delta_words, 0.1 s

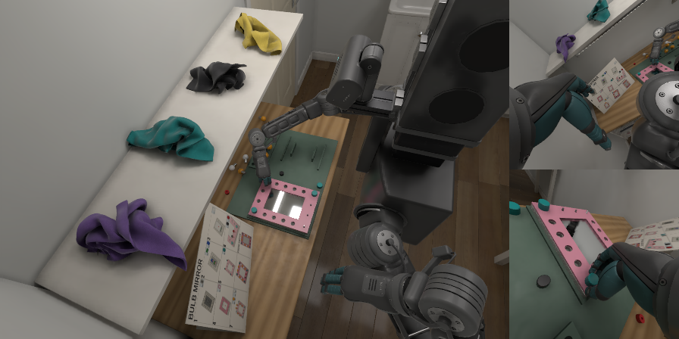R -76 1194 711, -2 100 0, 15 1 -99, 27, tips 15 26 124, 24 68 126, 7 67 125, -10 40 66. L 140 675 120, 0 100 0, 93 0 -36, 96, tips 15 12 123, 21 -106 124, 4 -106 125, -13 -107 122. Base. Camera 1250, -9 84 54, 99 11 0

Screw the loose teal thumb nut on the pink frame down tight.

R up 1 near 1 ccw 29 tipright 1t500500500m500500500r500500500 L right 0
